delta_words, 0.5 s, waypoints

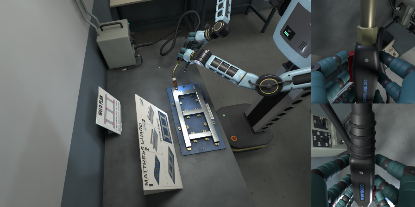R 151 632 839, -64 64 42, 69 72 -6, 29, tips 19 -22 130, 19 23 130, -19 22 130, -19 -23 131. L 109 670 774, -35 55 75, -74 -66 13, 39, tips 19 28 130, 19 -28 130, -19 -28 131, -19 27 130. Base. Camera 1668, -8 84 54, 100 9 0

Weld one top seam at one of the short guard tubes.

R right 1 up 3 near 4 tipaway 1 ccw 1 tipleft 1 close 15t500531484i501456473m501458476r501548462 L right 1 up 1 near 4 tipaway 0 close 15t500489497i500519495m500517495r500482495 B500500500
